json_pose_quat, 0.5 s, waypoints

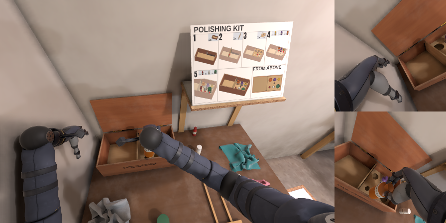R 506 9 253, 5 -1 -100, 100 0 5, 19, tips 16 29 124, 24 64 125, 6 63 125, -10 43 56, -22 41 51. L 529 306 278, 0 0 -100, -100 0 0, 96, tips 15 12 123, 21 -106 124, 4 -106 125, -13 -107 122, -28 -104 102. Base. Head -10 44. Camera 131 -13 808, 71 -12 -70, -17 -99 0
{"right": {"position": [0.506, 0.009, 0.253], "rotation": [0.021, 0.707, 0.707, 0.014], "gripper": 0.019, "thumb": [0.016, 0.029, 0.124], "index": [0.024, 0.064, 0.125], "middle": [0.006, 0.063, 0.125], "ring": [-0.010, 0.043, 0.056], "little": [-0.022, 0.041, 0.051]}, "left": {"position": [0.529, 0.306, 0.278], "rotation": [0.000, -0.707, 0.707, 0.000], "gripper": 0.096, "thumb": [0.015, 0.012, 0.123], "index": [0.021, -0.106, 0.124], "middle": [0.004, -0.106, 0.125], "ring": [-0.013, -0.107, 0.122], "little": [-0.028, -0.104, 0.102]}, "base": [0.000, 0.000, 0.000], "head": [-0.166, 0.770]}

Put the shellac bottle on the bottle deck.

{"right": {"position": [0.606, 0.037, 0.222], "rotation": [0.020, 0.707, 0.707, 0.018], "gripper": 0.004, "thumb": [0.019, 0.051, 0.117], "index": [0.022, 0.051, 0.120], "middle": [0.006, 0.052, 0.120], "ring": [-0.010, 0.043, 0.055], "little": [-0.021, 0.041, 0.051]}, "left": {"position": [0.528, 0.306, 0.278]}}
